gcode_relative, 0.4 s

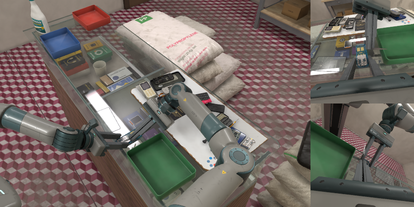R 583 -131 48, -44 67 -59, 56 72 41, 2. L 581 -80 17, 54 -52 -66, -69 -72 0, 46. Camera -62 -363 934, 68 14 -72, 17 -99 -4

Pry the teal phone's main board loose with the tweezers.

T1 G91 G1 X18.6 Y-1.0 Z1.5 A-10.2 B8.5 C-24.4 S0.0
T2 G91 G1 X0.0 Y0.0 Z0.0 A0.0 B0.0 C0.0 S36.0
